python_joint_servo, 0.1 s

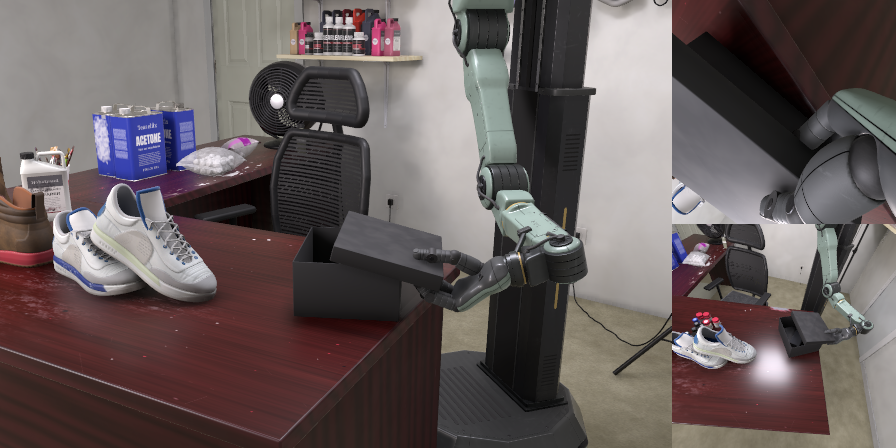R joints -78 30 58 -73 -104 -89, 423 429 97, 85 -38 36, 29 -23 -93, 4, tips 22 40 150, 30 63 150, 6 62 148, -15 59 145. Torso joints 550. Camera 903 1470 513, -28 -92 -28, -96 29 0
arm.servo_j([-1.360, 0.518, 1.010, -1.275, -1.810, -1.547])
arm.gripper.move(0.004)
arm.move_thumb(0.022, 0.040, 0.150)
arm.move_index(0.030, 0.063, 0.150)
arm.move_middle(0.006, 0.062, 0.148)
arm.move_ring(-0.015, 0.059, 0.145)
torso.move(0.550)

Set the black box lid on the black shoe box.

arm.servo_j([-1.360, 0.521, 1.017, -1.254, -1.816, -1.547])
arm.move_thumb(0.022, 0.040, 0.149)
arm.move_index(0.031, 0.065, 0.150)
arm.move_middle(0.006, 0.064, 0.148)
arm.move_ring(-0.015, 0.062, 0.145)
